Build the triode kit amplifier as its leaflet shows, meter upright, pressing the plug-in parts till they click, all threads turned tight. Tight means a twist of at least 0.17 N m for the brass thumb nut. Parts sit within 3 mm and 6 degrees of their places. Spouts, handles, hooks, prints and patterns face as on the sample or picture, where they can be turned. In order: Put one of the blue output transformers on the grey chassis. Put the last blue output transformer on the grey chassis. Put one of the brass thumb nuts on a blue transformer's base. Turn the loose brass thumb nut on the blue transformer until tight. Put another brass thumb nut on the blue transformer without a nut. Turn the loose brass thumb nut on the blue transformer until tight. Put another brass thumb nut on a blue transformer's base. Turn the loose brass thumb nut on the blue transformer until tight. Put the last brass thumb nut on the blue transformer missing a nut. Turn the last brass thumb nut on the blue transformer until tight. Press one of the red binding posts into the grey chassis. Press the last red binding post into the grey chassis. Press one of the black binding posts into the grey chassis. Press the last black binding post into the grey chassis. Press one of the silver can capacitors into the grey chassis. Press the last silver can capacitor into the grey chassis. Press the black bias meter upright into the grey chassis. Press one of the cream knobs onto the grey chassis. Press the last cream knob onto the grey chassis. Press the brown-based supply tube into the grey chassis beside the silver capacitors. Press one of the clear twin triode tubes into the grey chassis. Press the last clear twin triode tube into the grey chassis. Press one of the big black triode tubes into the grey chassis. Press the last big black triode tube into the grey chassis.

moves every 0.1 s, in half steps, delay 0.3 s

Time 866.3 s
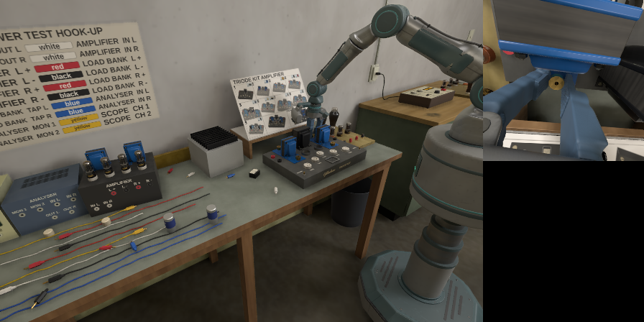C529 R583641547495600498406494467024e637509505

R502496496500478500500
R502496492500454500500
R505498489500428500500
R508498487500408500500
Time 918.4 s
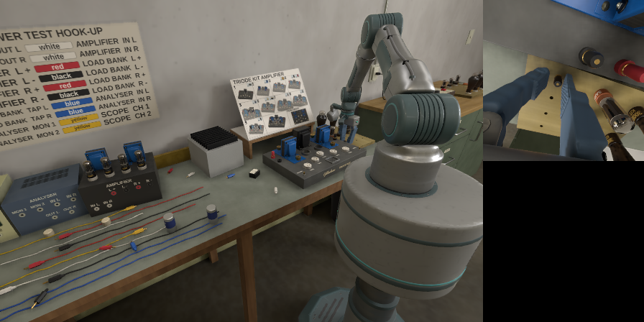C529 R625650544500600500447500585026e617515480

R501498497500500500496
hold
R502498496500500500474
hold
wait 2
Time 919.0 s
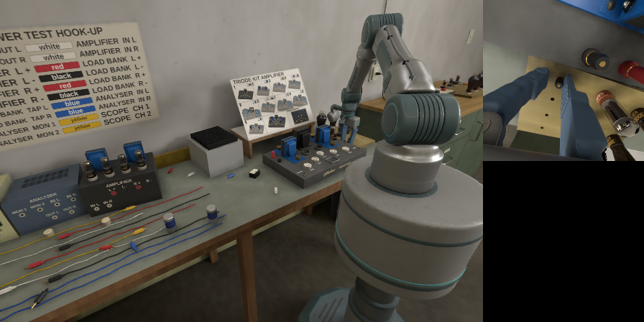C529 R625651544500600500447500585025e617515480

hold
hold
R501486494
R501470494
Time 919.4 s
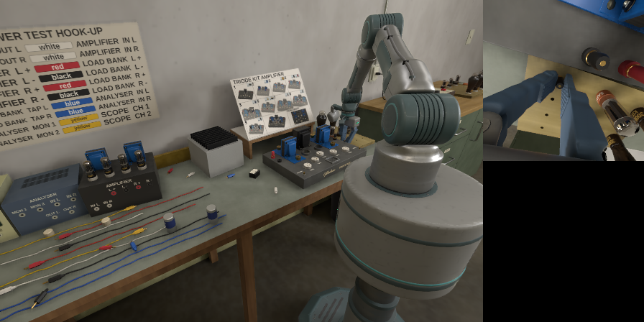C529 R626651544500600501447499585012e617515480

R501446494
R499426496
R496408498
R491400494
R473400484
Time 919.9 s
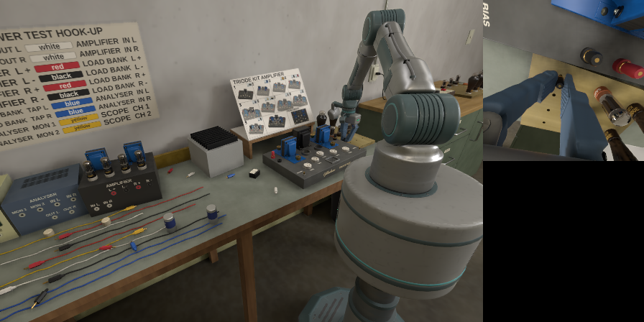C529 R626645543500600500447500585012e617511478

R452410472
R434426462501500502500
R424440455
R417454452
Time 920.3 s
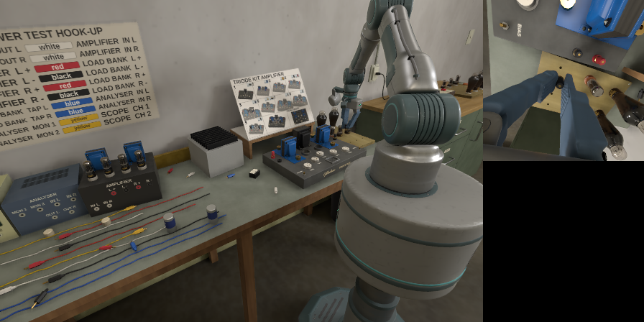C529 R622623542500600501447499585012e613495467

R412464451501500502500
R408474448
R407480447
R407484447499500503500
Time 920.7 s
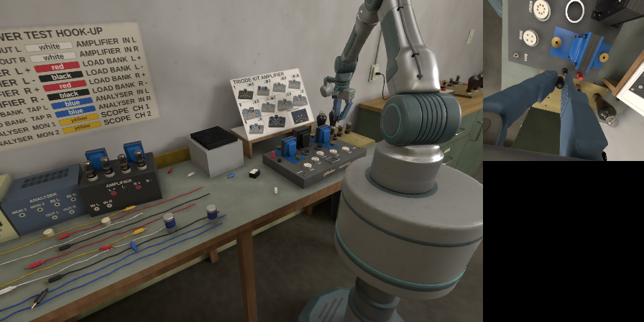C529 R608612533500600502447498585012e606486459

R407486447502500503500
R407486447
R408488446
R407490447499500503500
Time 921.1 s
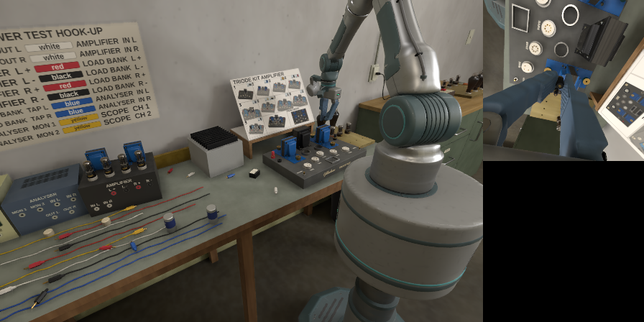C529 R588608522499600502447498585012e597480451

R407490447501500504500
R407494447502498503500
R407500447
R407512447501500502500
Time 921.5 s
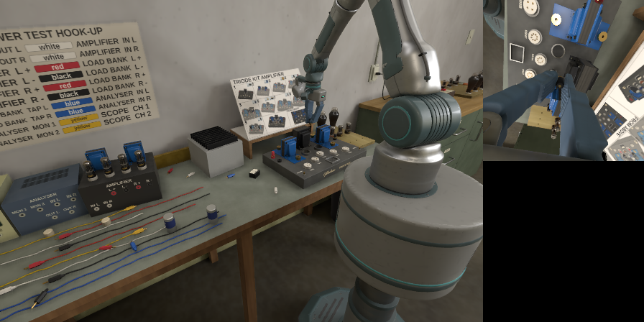C529 R565606510498600504447496585012e587475441

R411520449
R421534454501500504500
R436546461
R453560473
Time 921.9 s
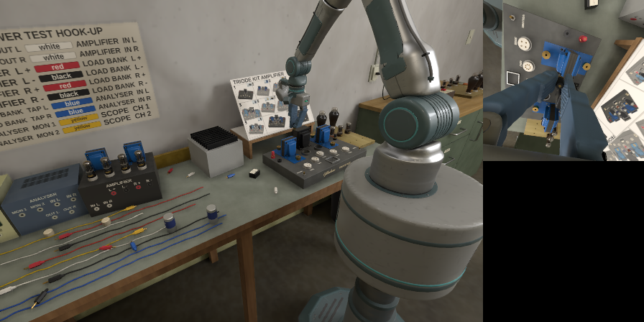C529 R546607499498600506447494585012e577475437

R469568482501500502500
R486568490
R497560495
R501544497
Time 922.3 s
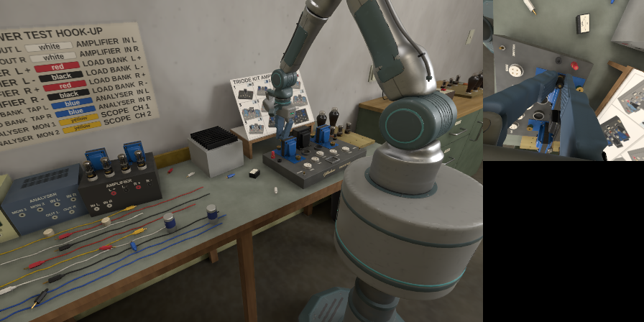C529 R534617492497600506447494584012e570478439

R502528499
R502512499
hold
R501496497
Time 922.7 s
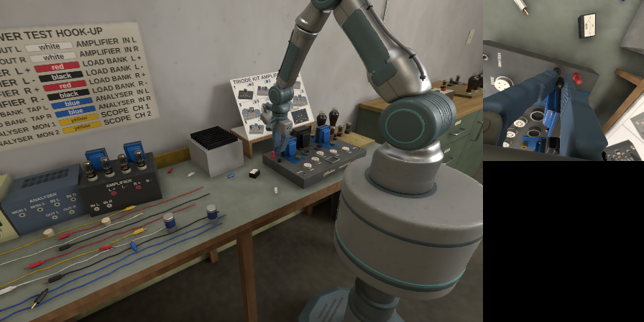C529 R532630491496600506447493585012e564485446

hold
R501498497
R505506497
R508514494
